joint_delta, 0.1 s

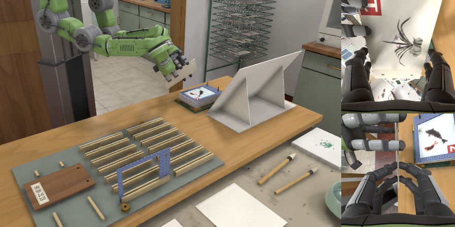R joints -3 -15 73 39 84 -118 87, 491 -4 143, -6 69 -72, 76 -44 -48, 0, tips 19 -6 146, 18 7 146, -18 6 146, -18 -7 146. L joints -2 -29 31 102 45 -62 -51, 534 85 140, 74 -40 -54, -11 71 -69, 126, tips 19 74 147, 18 -74 147, -18 -74 147, -18 74 147. Torso joints 813. Base. Camera 979 -1184 651, -33 81 -49, 92 39 2

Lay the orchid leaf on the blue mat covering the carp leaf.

R500498501501501500500500t500515492i500477486m500477487r500522487 L498501499498497503501497t500495500i500505500m500505500r500495500 B500500500
